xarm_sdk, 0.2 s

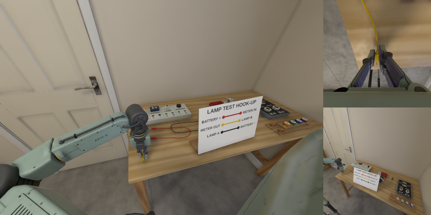R 532 -133 44, -3 2 -100, -41 -91 0, 11. Base. Head -33 36. Camera 230 -47 550, 68 -44 -59, -54 -84 0
arm.set_servo_cartesian([531.8, -132.5, 44.3, -179.7, 1.9, -24.0])
arm.set_gripper_position(75)
base.move(0.0, 0.0, 0.0)
head.move(-32.9, 36.0)

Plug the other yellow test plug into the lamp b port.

arm.set_servo_cartesian([551.8, -157.6, 89.3, -179.4, -6.2, -22.5])
arm.set_gripper_position(0)
